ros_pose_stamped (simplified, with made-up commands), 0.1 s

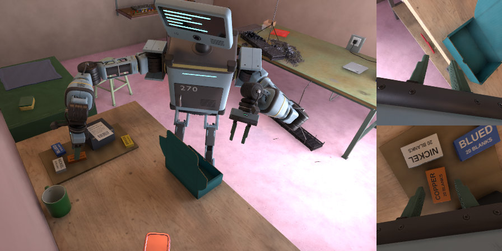R 569 -492 955, 13 -22 -97, -84 -55 1, 59. L 493 195 1067, 56 -16 -82, -6 -99 15, 40. Base. Camera 1307 43 1772, -77 -5 -63, -11 99 5
right_pose: {position: {x: 0.5690, y: -0.4924, z: 0.9555}, orientation: {x: 0.872, y: -0.472, z: 0.109, w: 0.066}}
right_gripper: {position: 0.0588}
left_pose: {position: {x: 0.4926, y: 0.1946, z: 1.0673}, orientation: {x: 0.953, y: -0.006, z: 0.292, w: 0.081}}
left_gripper: {position: 0.0400}
base: {forward: 0.0000, left: 0.0000, turn_left: 0.000}

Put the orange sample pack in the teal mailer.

right_pose: {position: {x: 0.5723, y: -0.4972, z: 0.9304}, orientation: {x: 0.874, y: -0.468, z: 0.112, w: 0.068}}
left_pose: {position: {x: 0.4926, y: 0.1947, z: 1.0674}, orientation: {x: 0.953, y: -0.006, z: 0.292, w: 0.081}}
base: {forward: 0.0000, left: 0.0001, turn_left: 0.000}
